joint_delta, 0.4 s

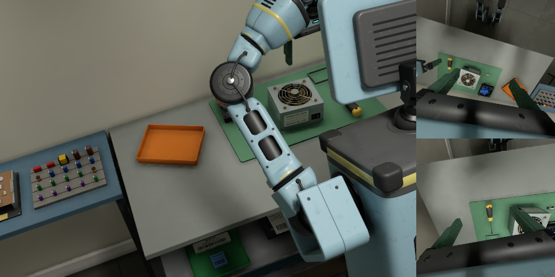R joints 128 44 -91 99 102 -98 52, 500 -227 259, -1 -1 -100, -6 100 -1, 110. L joints 144 15 -76 79 -62 115 -105, 430 52 467, 0 0 -100, 0 100 0, 110. Torso joints 441. Base. Camera -465 582 1235, 68 -17 -71, -36 -92 -13

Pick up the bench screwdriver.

R502498501505502499507500 L501507502510503500504500 B542455445
